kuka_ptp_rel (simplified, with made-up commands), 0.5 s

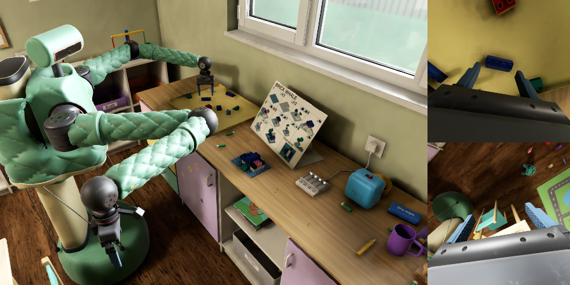R joints 94 13 78 123 81 97 43, 259 -762 960, 0 0 -100, 0 -100 0, 110. L joints 88 63 -95 96 88 -83 -73, 790 473 772, 0 0 -100, -96 27 0, 75. Torso joints 508. Camera 420 -1374 1712, 18 79 -58, 97 -24 -3

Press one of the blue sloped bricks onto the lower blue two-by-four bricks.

L: PTP_REL {A1 -1.86, A2 -0.21, A3 -0.17, A4 -0.26, A5 -1.07, A6 1.86, A7 -0.20}
